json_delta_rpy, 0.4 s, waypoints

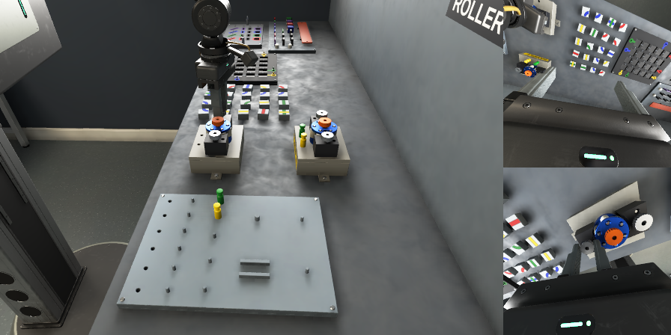R 518 43 90, 0 0 -100, -31 -95 0, 25. L 590 230 332, 0 0 -100, 0 100 0, 110. Base. Camera 573 -645 449, 2 79 -62, 100 -3 -2

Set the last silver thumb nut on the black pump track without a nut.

{"right": {"position": {"x": -1.8, "y": 0.0, "z": -1.9}, "rotation": {"roll": -0.1, "pitch": 0.2, "yaw": -57.3}, "grip": 0.00}, "left": {"position": {"x": 0.2, "y": -0.9, "z": -0.2}}, "base": {"forward": -0.1, "left": 0.0, "turn_left": 0.1}}
